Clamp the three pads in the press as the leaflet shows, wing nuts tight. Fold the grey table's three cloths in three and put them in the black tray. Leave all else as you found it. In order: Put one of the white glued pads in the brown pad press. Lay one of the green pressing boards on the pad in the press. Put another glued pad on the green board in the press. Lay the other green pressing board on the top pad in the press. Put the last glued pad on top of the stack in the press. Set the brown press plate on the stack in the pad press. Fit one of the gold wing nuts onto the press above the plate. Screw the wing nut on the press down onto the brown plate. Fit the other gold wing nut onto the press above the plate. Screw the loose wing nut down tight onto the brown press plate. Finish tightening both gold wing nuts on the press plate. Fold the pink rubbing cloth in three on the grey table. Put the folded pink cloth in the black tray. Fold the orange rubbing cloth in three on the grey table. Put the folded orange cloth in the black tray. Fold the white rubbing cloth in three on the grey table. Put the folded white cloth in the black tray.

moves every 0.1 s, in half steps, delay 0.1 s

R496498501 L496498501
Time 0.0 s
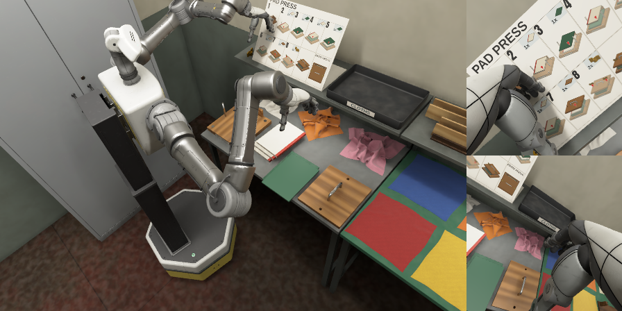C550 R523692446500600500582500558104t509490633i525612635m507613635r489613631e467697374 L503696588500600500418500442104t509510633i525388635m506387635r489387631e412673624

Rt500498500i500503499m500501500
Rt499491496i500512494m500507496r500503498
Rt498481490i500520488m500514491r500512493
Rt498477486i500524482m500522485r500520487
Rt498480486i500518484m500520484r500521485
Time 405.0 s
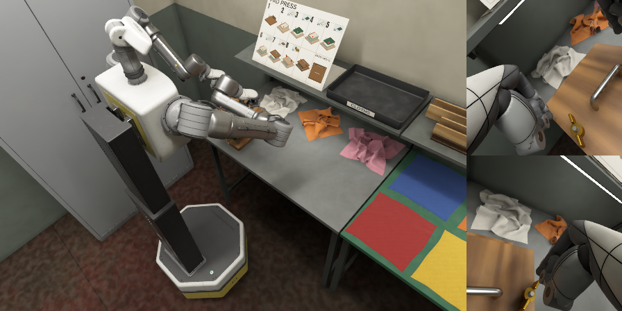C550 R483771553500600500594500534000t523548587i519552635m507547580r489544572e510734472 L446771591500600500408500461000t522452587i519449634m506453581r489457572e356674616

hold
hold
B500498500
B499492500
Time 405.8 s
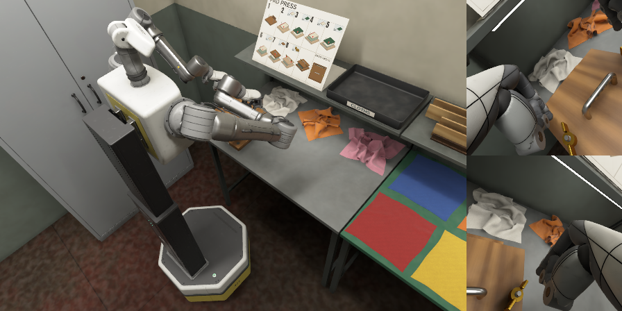C550 R490771545500600500594500534000t523548587i519552635m507547580r489544572e517734464 L453771583500600499408500461000t522452587i519449634m506453581r489457572e363673608

B496449500
B495442500
B495437500
B494432500
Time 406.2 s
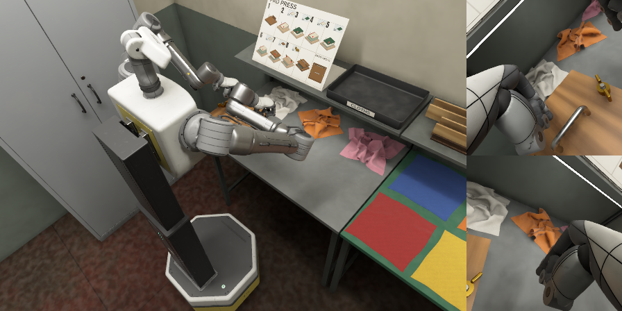C550 R505771527500600500594500534000t523548587i519552635m507547580r489544572e531734447 L468771565500600499408500461000t522452587i519449634m506453581r489457572e378673591

B494429499
B494427499
B494427500
B494428500
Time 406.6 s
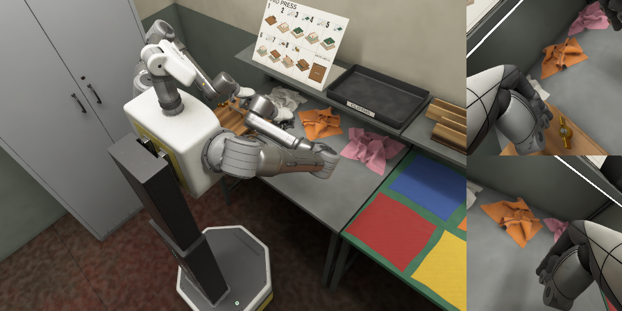C550 R525771504500600500594500534000t523548587i519552635m507547580r489544572e551734424 L488771542500600500408500461000t522452587i519449634m506453581r489457572e398673568

B494430500
B495432500
R498498498 B495436500
B496443499
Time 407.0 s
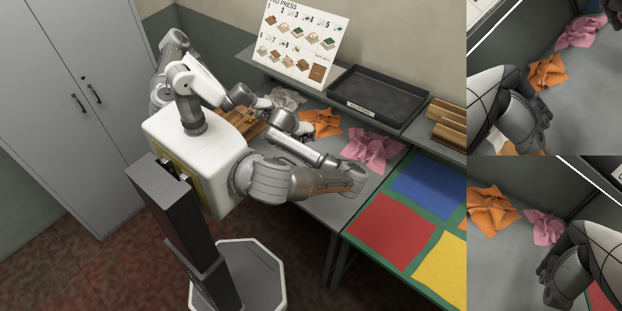C550 R543771483500600500594500534000t523548587i519552635m507547580r489544572e569734403 L506771521500600500408500461000t522452587i519449634m506453581r489457572e416673546

B496449499
B496456500
B497465500
B498474500
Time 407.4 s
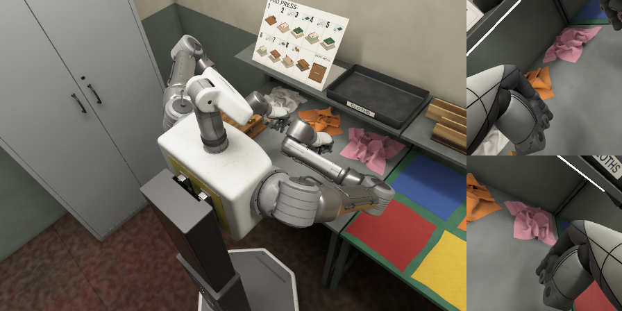C550 R555771468500600500594500534000t523548587i519552635m507547580r489544572e581734388 L518771506500600500408500461000t522452587i519449634m506453581r489457572e428673532

B499483500
B499492500
hold
hold
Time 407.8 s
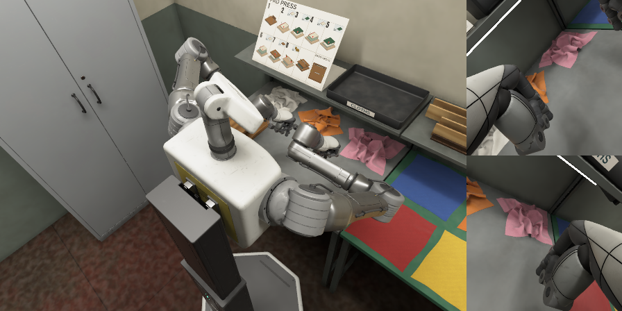C550 R558771464500600500594500534000t523548587i519552635m507547580r489544572e584734384 L521771503500600500408500461000t522452587i519449634m506453581r489457572e431673529

hold
hold
hold
hold
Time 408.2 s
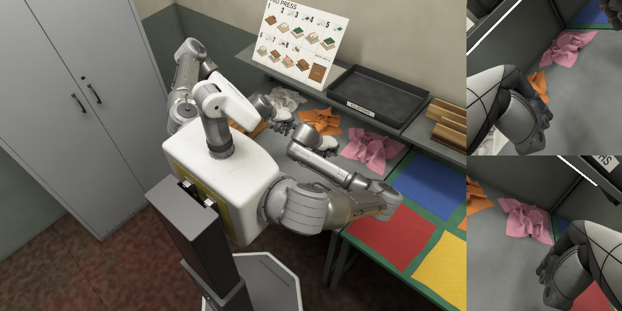C550 R558771465500600500594500534000t523548587i519552635m507547580r489544572e584734385 L521771503500600500408500461000t522452587i519449634m506453581r489457572e431673529

hold
hold
Lt500500501i499497501
Lt498501516i499483504m500499510
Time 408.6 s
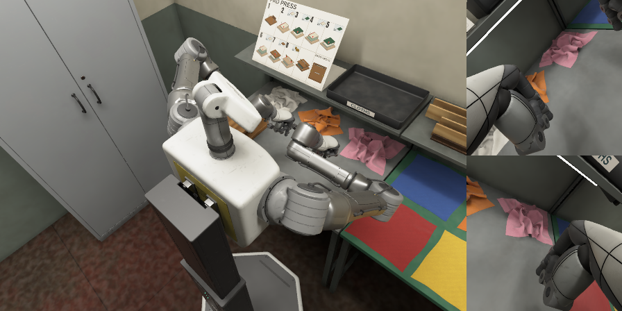C550 R558771465500600500594500534000t523548587i519552635m507547580r489544572e584734385 L521771503500600500408500461000t522452587i519449634m506453581r489457572e431673529

Lt494516539i501462505m499492531
Lt488545544i504453501m499464549
Lt489551529i506461498m500440542
Lt493540509i506478497m501445522
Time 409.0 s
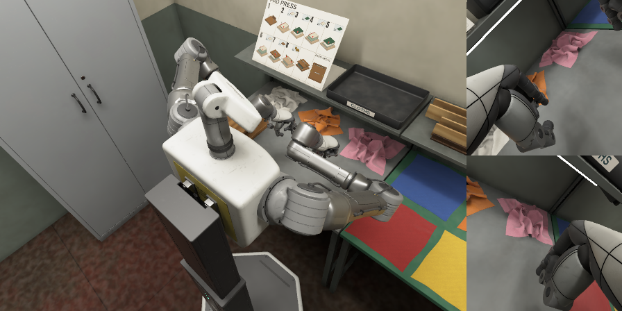C550 R558771465500600500594500534000t523548587i519552635m507547580r489544572e584734385 L521771503500600500408500461042t514480632i521409639m505433624r489457572e431673529

Lt497520499i504483496m501468504
Li502489497m501488499
hold
Rt500500502i500502501
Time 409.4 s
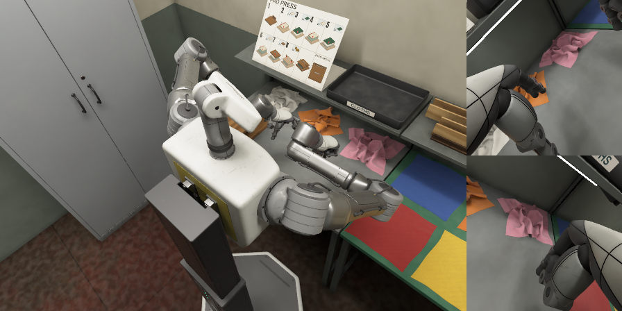C550 R558771465500600500594500534000t523548587i519552635m507547580r489544572e584734385 L521771503500600500408500461104t509510633i525389635m507388635r489457572e431673529

Rt499500514i499516504m499501510
Rt494485538i500536505m499508531
Rt489457544i503545502m499536549
Rt488446530i505542497m501560542
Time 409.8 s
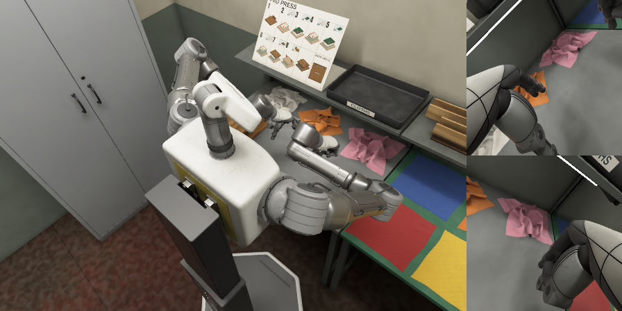C550 R558771465500600500594500534020t517534624i519584640m506556613r489544572e584734385 L521771503500600500408500461104t509510633i526389635m507387635r489457572e431673529

Rt493462510i504523497m501554522
Rt497480499i503515496m501528505
Rt499492498i503508498m500512500
Rm500505500
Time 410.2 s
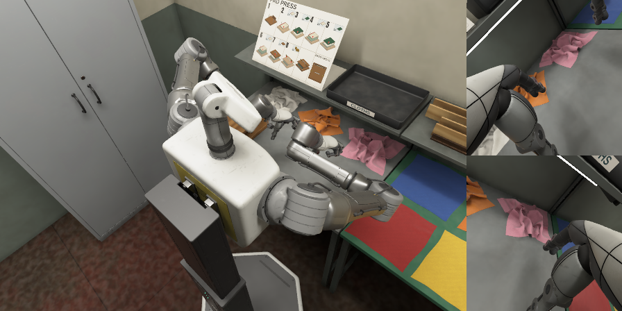C550 R558771465500600500594500534101t509492634i524609636m507609636r489544572e584734385 L521771503500600500408500461104t509510633i526389635m507387635r489457572e431673529

R501502496 L501502496
R501514496e500514500 L501514496e504516501
R500532498e500532500 L500530498e504534501
R500546498e500544500 L498546498e502548500
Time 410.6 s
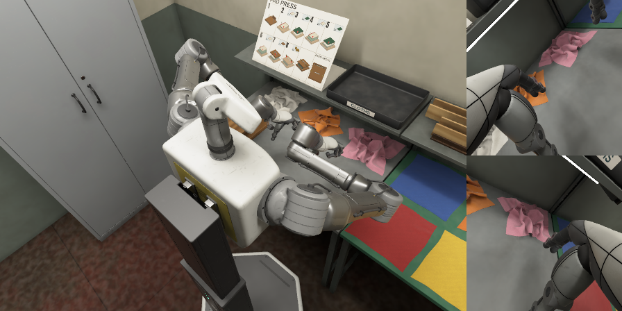C550 R558774465500600500594500534104t509490633i525612635m507612636r489544572e584737384 L521775503500600500408500461104t509510633i526389635m507387635r489457572e431677529

R500552498e498546500 L500552498e504552501
R498546498e500544500 L501546496e504548501
R498540498e500542502 L499540496e502544500
R500532498e502538502 L499532496e502536500
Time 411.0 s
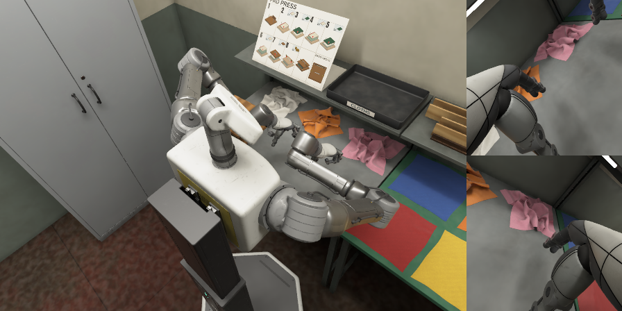C550 R558783465500600500594500534104t509490633i525612635m507612636r489544572e584745384 L521784503500600500408500461104t509510633i526389635m507387635r489457572e431685529

R501518496e504528503 L498518498e502522500
L500504498
hold
hold
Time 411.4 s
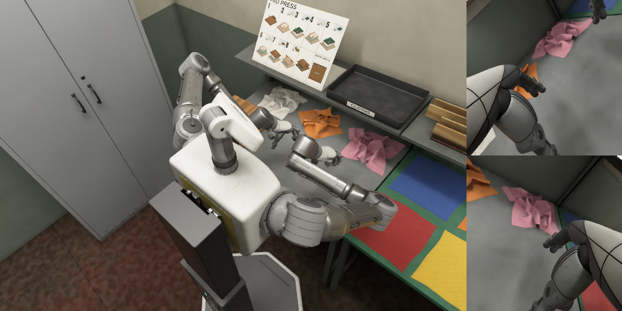C550 R558786465500600500594500534104t509490633i525612635m507612636r489544572e584750385 L521787503500600500408500461104t509510633i526389635m507387635r489457572e431690529

hold
R517506495500492500500t500503501i501500500 L518504491t500497501i500499500m500502501
R536512492500482500500t501507501i501497500m500496500 L539510486500502500500t501494500i500503500m500505500
R553516489500474500500t502510501i500493500m500493500 L556514479t501491500i500506500m500508500
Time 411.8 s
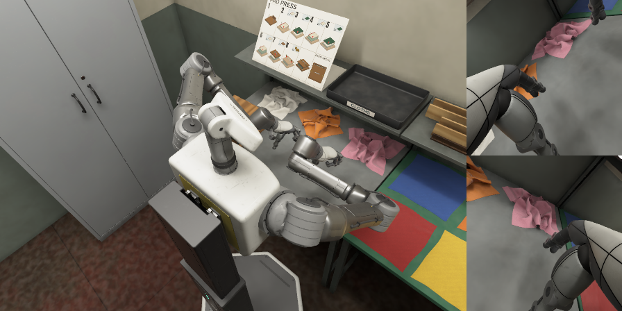C550 R560787464500600500593500538104t509491633i525611635m507612636r489544572e585750384 L523788502500600499408500461104t509509633i526389635m507388635r489457572e432690529

R561518486502470500500t502511501i500492500m500490500 L565516476502502500500t502490500i500509500m500510500
R567518487502468500500t502511500i500493499m500490500 L571518474502504500500t502490500i500510500m500511500e576522493
R569520485502466500500t502510500i500493499m500489500e546460433 L575518474t502489500i500510500m500511500e581520487
R571520486502464500500t502510500i500492500m500489500e542456432 L575518474500504498500t502489500i500510500m500511500e582522483
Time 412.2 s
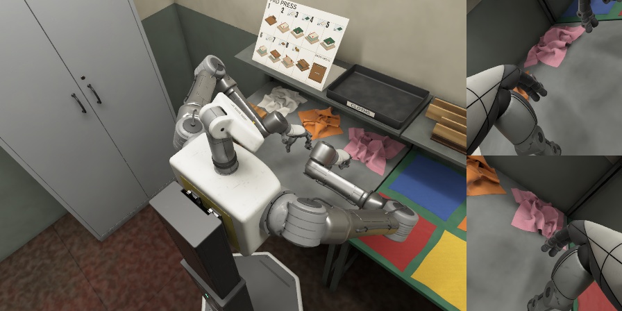C550 R574792462500600499581500559076t511507634i525599636m507599636r489544572e596742369 L539793497499600500407499464075t511494634i525402636m507403635r489457572e450696527

R572520484502464500500t502510500i500491500m500489500e536458433 L577518475t502489500i500510500m500511500e578524481
R572522484502464500500t502510500i500490500m500489500 L575520474500502498500t502489500i500511500m500511500e577528476
R573522486502464502500t502509500i500489500m500489500 L575520474500504498500t502490500i500511500m500511500e575524474
R575524490502464502500t501509500i500489500m500489500 L577522478t501491500i500511500m500511500e572524472
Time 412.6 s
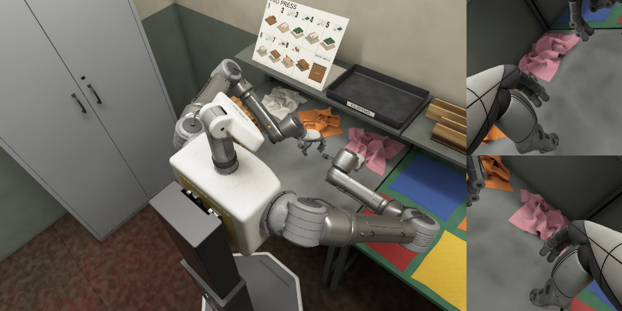C550 R589797460500600499563500578051t513519634i525587636m507584636r489544572e603734356 L555797492500600500406499466048t514480634i525416636m507417635r489457572e466700523

R576524495502466500500t501507500i500489500m500495500 L576524484t500498500i500505500m500505500
R575528500502472500500t500502500i500495500m500495500 L574528494t500499500i500505500m500504500
R574532508502476500500t500498500i500499500m500499500 L573532502t500498500
R572532516502480500500t500506498i500496499m500494498r500500499 L571532510
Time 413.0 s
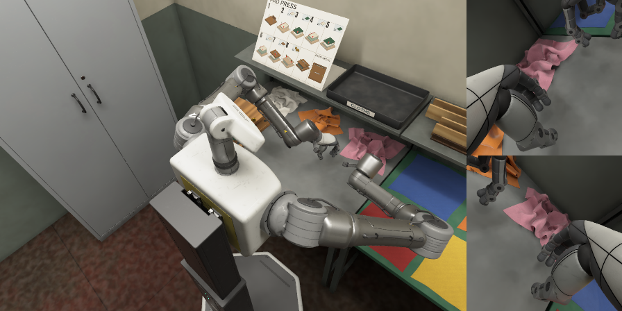C550 R605804460500600499545501589038t514524634i525578636m507577636r489544572e606729352 L571803491499600499406499467037t514477634i525423636m507424635r489457572e479705516

R570530520502482500500t500501500i500498500m500499500r501500500 L570530518t500497500i500502500m500502500
R562524527502488498500t500503500i500498500m500498500 L562524527t501490498i500506498m500506498r500500497e549520464
R555514536502492498500t500509498i499495499m500496499r500500498 L555516534502502498500t500499500i501500500m501500500r500499500
R545508536t500501500i500499500m500499500r499500500e497490554 L546508538i500498500m500498500r500500501
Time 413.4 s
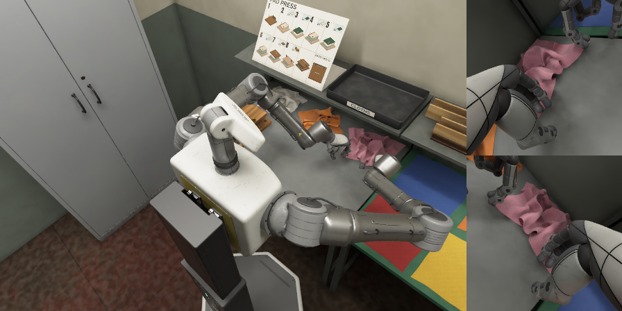C550 R618809465500600500536500593030t515528634i525574635m507574635r490544571e606727359 L585809496499600500406499467026t515470633i526428634m507428634r489457570e490709509

R536504537t500497500i500501500m500502500e497490556 L536506537i500497501
R529504531t499494502r500500501 L529504533
R524504526 L524504528
R519502519 L517502519
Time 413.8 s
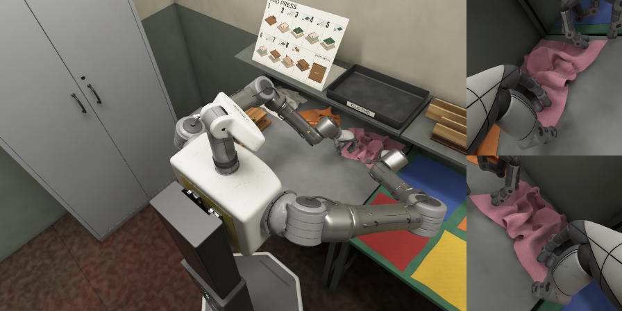C550 R626811472500600500535500594034t514526634i525575635m507576635r489544571e605725367 L593811503499600500405499468033t515474634i526425635m507424635r489457572e495710505

R512502514 L512502514
R505500507 L505502507
hold
hold
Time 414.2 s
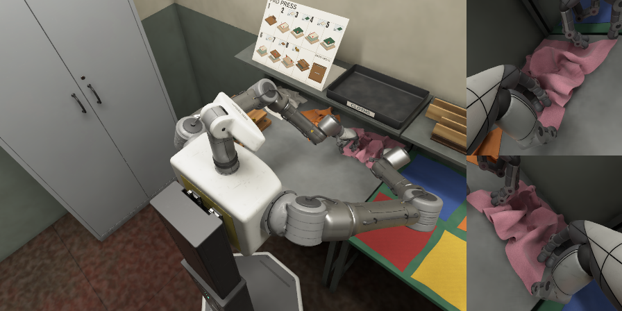C550 R628812474500600500535500594034t514526635i525575635m507576635r489544571e605725370 L595811505500600500405500468033t515474634i526425635m507424635r489457572e496711503

hold
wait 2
R494498499 L494498501
hold
hold
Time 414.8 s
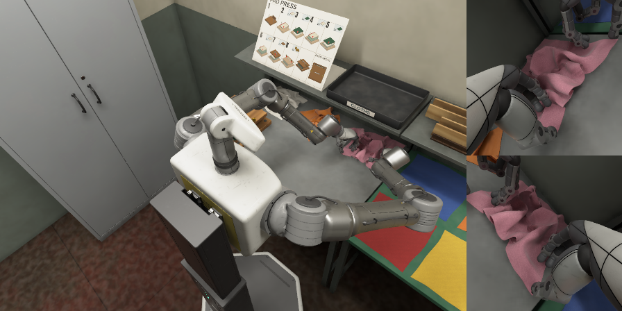C550 R627812474500600500535500594034t514526635i525575635m507576635r489544571e605725370 L594811505500600500405500467033t515474634i526425635m507424635r489457572e496712504

hold
R498500500 L496502499
R498504500 L496504499
R496506499 L496506499
R496506499 L496506499
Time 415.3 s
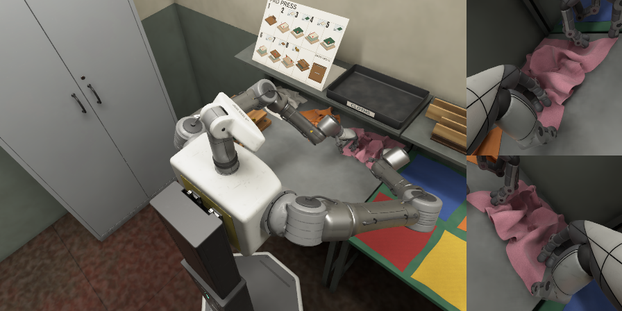C550 R627812474500600500535500594034t514526635i525575635m507576635r489544571e604726370 L594812505500600500405500468033t515474634i526425635m507424635r489457572e496712503

R496504499 L496506499
R496504499 L496504499
hold
Rt500500499 L496502499i500499500
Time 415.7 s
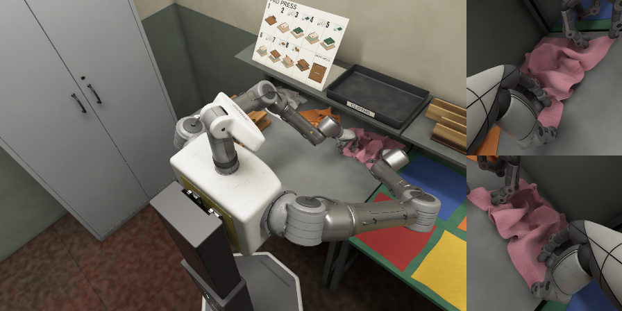C550 R627813474500600500535500594034t514526635i525575635m507576635r489544571e604727370 L594813505500600500405500468033t515474634i525425635m507424635r489457572e496713503

R498502500
hold
Rt500502500i500499500m500499500 Lt500499500i500501500m500501500
Rt501504500i500496500m500496500 Lt501496500i500504500m500504500
hold
Rt501504500i500496500m500496500 Li500504500m500504500
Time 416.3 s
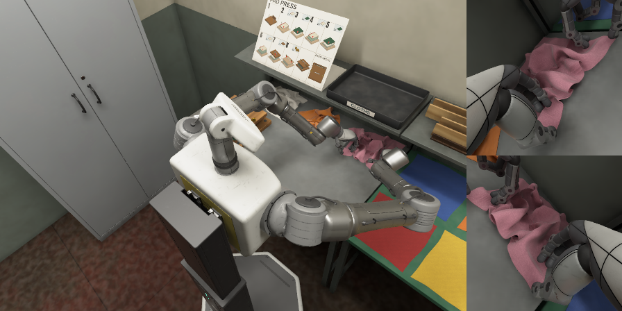C550 R627813474500600501535500594030t515527634i525573635m507573635r489544571e604727371 L594813505500600500405500468029t515472634i525427635m507426635r489457572e496714503

Ri500496500m500496500 Lt500497500i500504500m500504500
Rt500503500i500496500m500496500 Lm500504500
Rt500503500i500496500m500496500 Lt500497500i500504500m500504500
Rt500503500i500496500m500496500 Lt500497500i500504500m500504500
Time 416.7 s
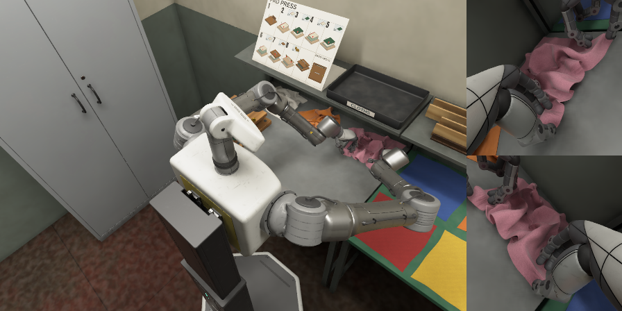C550 R627813475500600501535500594023t515530634i525569635m507569635r489544571e604727371 L594813505500600500405500468022t515469634i525431635m507431635r489457572e496714503

Rt501503500i500496500m500496500 Lt500497500m500504500
Rt501503500i500496500m500496500 Lt500497500i500503500m500504500
Rt501504500i500496500m500496500 Lt500497500i500503500m500504500
Ri500496500m500496500 Lt500497500i500503500m500505500
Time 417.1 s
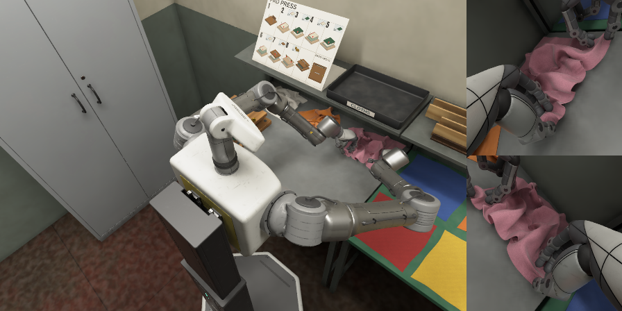C550 R627813475500600501535500594014t516534634i525563635m507563635r489544571e604727371 L594813505500600500405500467013t516465634i525436635m507436635r489457572e496714503

Rt501504500i500496500m500496500 Lt500497500i500503500m500505500
Ri500496500m500496500 Lt500497501i500503501m500505500
Rt501504500i500496500m500496500 Lt501497501i500503501m500505500
Ri500495500m500496500 Lt501496500i500504500m500505500
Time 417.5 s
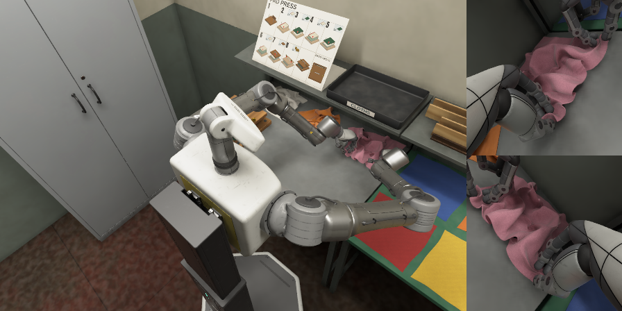C550 R627813475500600501535499594005t516538634i525558635m507559635r489544571e604727371 L594813505500600500405500468005t516462635i525440635m507442635r489457572e496714503

Rt501504500i500495500m500496500 Lt501494500i500505500m500505500
Rt501504500i500495499m500495500 Lt501494500i500505500m500506500
Rt501505500i500495499m500495500 Lt501493499i500505499
Rt501506500 Lt501492498m500504498
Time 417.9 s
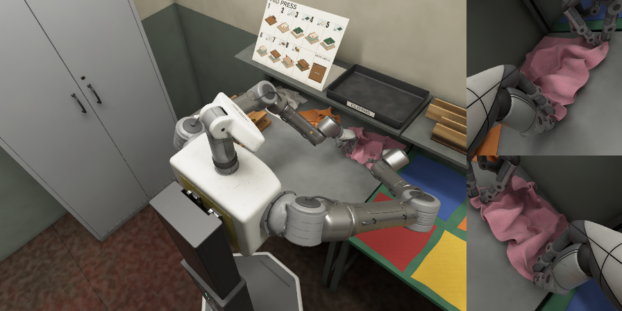C550 R627813475500600501535499594000t517539635i526554636m507555636r489544571e604727371 L594813505500600501405500467000t517461636i526444636m507446637r489457572e496713503

Rt501509498i498496499m500496498r500500499 Lt502483495i498508498m499508496r500500497
Rt502518494i497492497m499492496r500500497 Lt503475491i497511496m498511494
Rt503524491i496488495m499488494 Lt503473490i496512495m498512493r500500497
Rt503524491r500500497 Lt503473490i496512495r500500497
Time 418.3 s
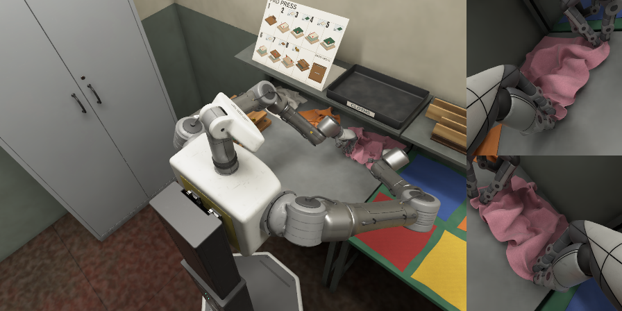C550 R627813474500600501535499594000t517540635i526553635m507553636r489544569e604727371 L594813505500600501405500468000t517460636i527444636m505447636r489457569e496713503

Rt503524491r500500497 Lt503474490r500500497
Rt503524491r500500497 Lt503474490r500500497
Rt503524491r500500497 Lt503474490r500500497
Rt503524491r500501497 Lt503474490r500499497
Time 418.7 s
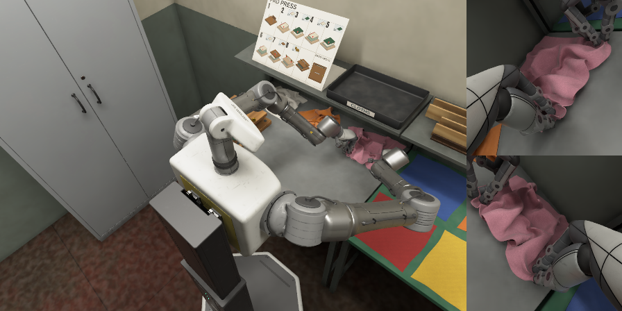C550 R627813475500600501535499594000t517540635i526552635m509552636r489544566e604727371 L594813505500600500405500468000t517459636i526444636m504447636r490457566e496713503

Rt503524491r500501497 Lt503474490r500499497
R496502497t503524491r500501497 L496502497t503474490r500499497
R491494492t503524491 L491494492t503474490r500499498
R484486485t503524491r500501498 L484486485t503474490
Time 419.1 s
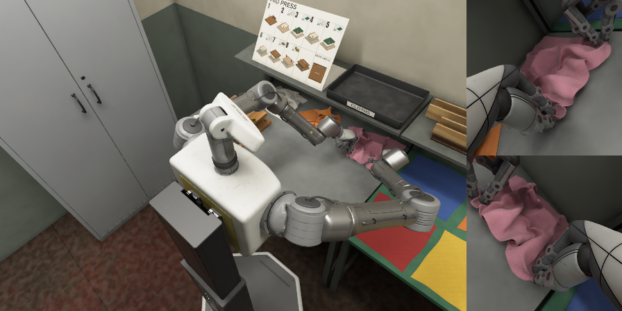C550 R627813474500600501535500594000t517540635i526552635m509552636r489545562e604726370 L594813505500600500405500468000t517459636i526444636m504448636r489455562e496713503

R475480478t503524491 L475480480t503475490r499498499
R468478472t503524491r500502499 L468478472t503475490
R467478468t503524491 L465478470t503475490
R465480468t503524491 L467480468t503475490e487484514
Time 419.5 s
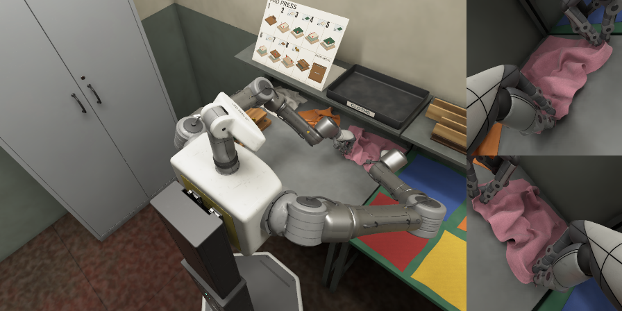C550 R622810470500600501535499594000t517540635i526552635m509552636r489547560e606726362 L589809500500600501405500467000t517458635i526444636m504448635r489453560e491710508

R467484470t503524491 L468484470t503475490e488484512
R472486475t503524491 L470486475t503475490e486488512
R473488477t503524491 L471488477t503475490e490492509
R475488480t503524491 L475488480t503475490
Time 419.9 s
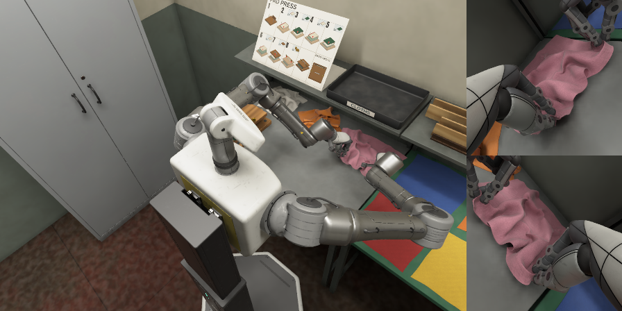C550 R617807464500600501536499593000t517540635i526552635m509552636r489547560e607725355 L583806494500600501405500467000t517458635i526444636m504448635r488453560e487708511

R479488482t503524491 L481488483t503475490
R484490485t503524491 L484490485t503475490
R489494490t503524491 L489494492t503475490
Rt503524491 Lt503475490
